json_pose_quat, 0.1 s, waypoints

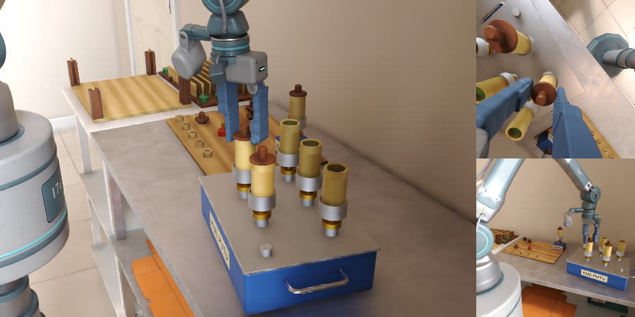R 538 -176 211, 4 -1 -100, -77 64 -3, 40. Base. Camera 456 -1042 572, 9 90 -43, 99 -10 -1
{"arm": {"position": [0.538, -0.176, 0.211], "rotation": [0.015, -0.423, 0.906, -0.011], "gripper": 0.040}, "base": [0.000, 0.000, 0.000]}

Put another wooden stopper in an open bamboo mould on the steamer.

{"arm": {"position": [0.537, -0.176, 0.210], "gripper": 0.052}}
